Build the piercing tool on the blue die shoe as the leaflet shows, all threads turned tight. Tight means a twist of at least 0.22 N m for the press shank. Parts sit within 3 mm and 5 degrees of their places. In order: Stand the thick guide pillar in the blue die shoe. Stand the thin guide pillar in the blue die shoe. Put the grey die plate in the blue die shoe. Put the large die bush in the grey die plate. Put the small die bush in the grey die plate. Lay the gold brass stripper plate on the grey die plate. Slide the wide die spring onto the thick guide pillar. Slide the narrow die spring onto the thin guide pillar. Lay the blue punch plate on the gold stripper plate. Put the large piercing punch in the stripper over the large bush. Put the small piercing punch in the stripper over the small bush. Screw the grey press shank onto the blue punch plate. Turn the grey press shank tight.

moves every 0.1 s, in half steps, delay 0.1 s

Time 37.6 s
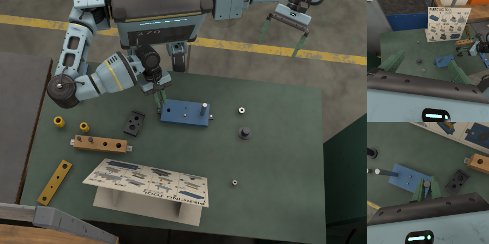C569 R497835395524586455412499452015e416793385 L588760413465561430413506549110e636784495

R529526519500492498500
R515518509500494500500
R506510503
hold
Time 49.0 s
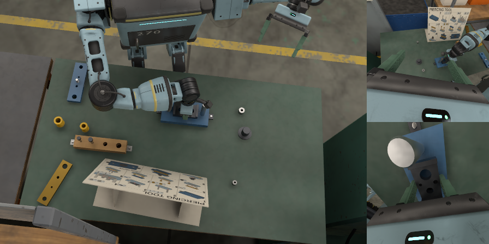C569 R519863398500600500490500401056e443801386 L588760413465561429413506549110e636784495

R500506500
hold
hold
R500500500500500500515
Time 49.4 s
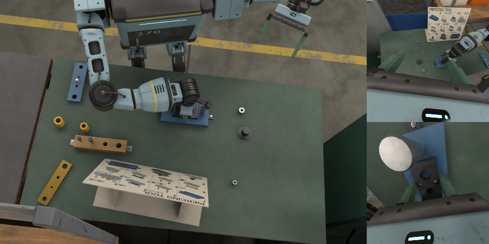C569 R519865398500600500490500401056e443802386 L588760413465561429413506549110e636784495

hold
hold
hold
hold
hold
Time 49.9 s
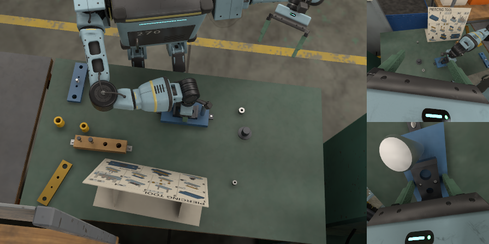C569 R519865398500600500490500401071e443802386 L588760413465561430413506549110e636784495

R500476500500502500500 L497526491507486497460
R498448498498506498500 L495558481515472494460
R485424491497518491500 L492586472524458492460
R468410485498530486500 L493604470528448492460
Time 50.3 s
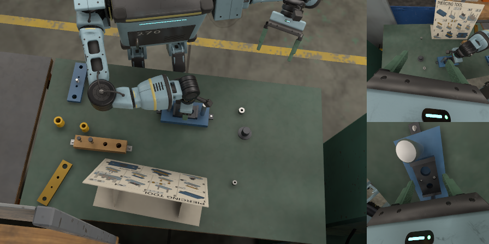C569 R518855397503600499483500401071e440798385 L587772410480570431405504532082e635780495

R449406475497536483500 L495612471531444495465
R434412469495538483500 L496616473533444499500
R423422465493538483500 L496618477532442501500
R415432460493538483500 L492620485532442505500e457382426
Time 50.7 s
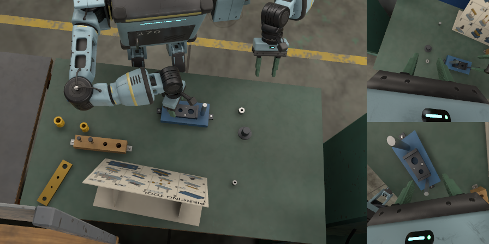C569 R504835391515599492456500410071e420790384 L586797403508585448401503490047e630755491

R410440457490538484500 L489620492531442509500e459416404
R406446456490536486500 L490620496530442513500
R404452454488536486500 L492620499528442515500
R400456453488538486500 L492618499525442518500
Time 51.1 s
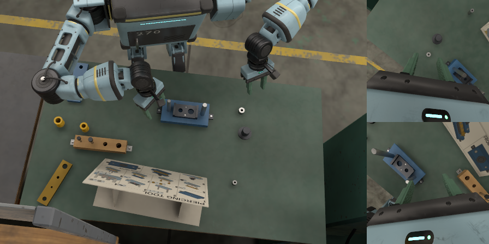C569 R486824383522596481435500424071e401786388 L584820402517594472411502454047e624743475

R396462453486538488500e398486554 L490618498525442522500
R397468451486536490500e403486561 L490614500522444524500
R395476450485536491500 L494596501515454521500
R392482452483538491500 L496572501510466516500
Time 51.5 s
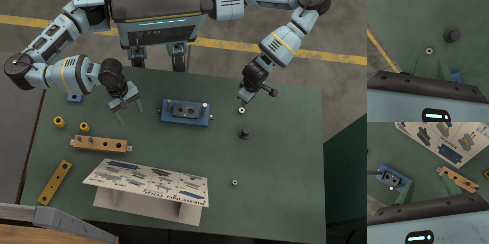C569 R464817372524590464416500445071e378784399 L582846402508600495438501421047e619747454

R392498452483538493500 L495548503506476511500
R400514455485534493500 L498530502503484509500
R430530468487528496500 L500516500501492504500
R462536484490520498500
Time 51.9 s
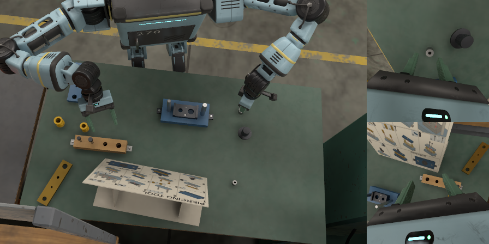C569 R440818362516583447404500472071e361787417 L581856402500600500452500412047e620754449

R485524493494510499500
R496508497
hold
hold
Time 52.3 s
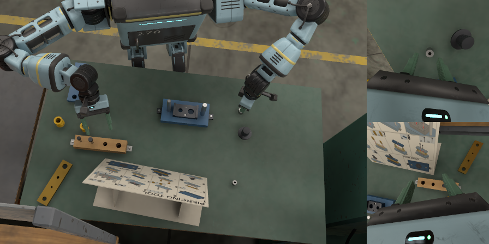C569 R438822361514582444403500476071e360788419 L581856402500600500452500412047e620754449

L497524495
L493546491
L495548491
R500500500 L499536496
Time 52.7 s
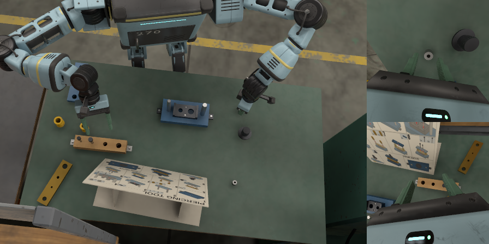C569 R438822361514582444403500476071e360788419 L580862401500600500452500412047e619756445

L500520500
hold
hold
hold
L500500500500500500460
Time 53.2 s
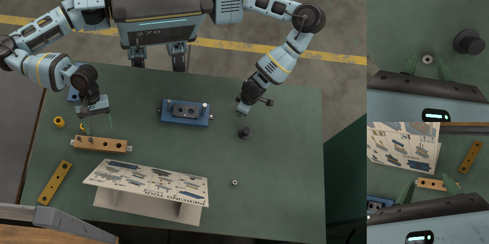C569 R438822361514582444403500476071e360788419 L580866400500600500452500412047e618759442

L500500500500500500460
L500500500500500500460
L500500500500500500471
hold
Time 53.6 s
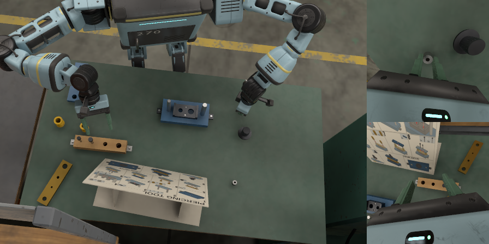C569 R438822361514582444403500476071e360788419 L580866400500600500452500412024e618759442

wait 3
L500482500
L500460500
L500436500
L500424500
